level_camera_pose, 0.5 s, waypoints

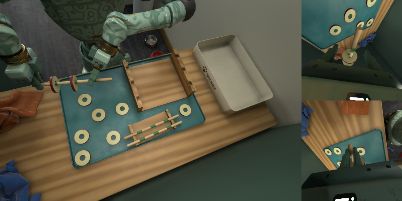R -348 539 239, 4 97 -25, -16 25 95, 10. L -163 535 279, -46 68 -57, 7 -62 -78, 80. Base. Camera 1527, 11 93 34, 99 -12 0
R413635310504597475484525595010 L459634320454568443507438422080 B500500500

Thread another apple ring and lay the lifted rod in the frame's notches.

R413635310504597475484525595000 L487639320487585450500449414080
